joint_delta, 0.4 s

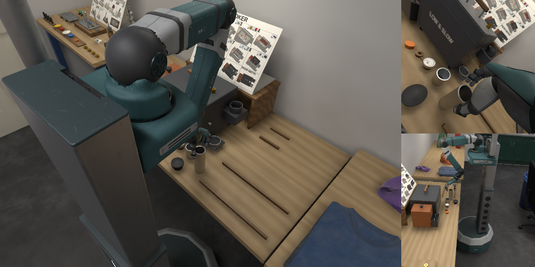R joints -11 87 130 -74 0, 322 68 872, 0 0 -100, 98 19 0, 63, tips 15 8 124, 21 86 125, 4 86 126. Torso joints 923. Base. Camera -205 -395 1658, 54 47 -70, 66 -75 1

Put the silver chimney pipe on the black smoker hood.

R502517483500499501t500499500i500500500m500500500 B500500500
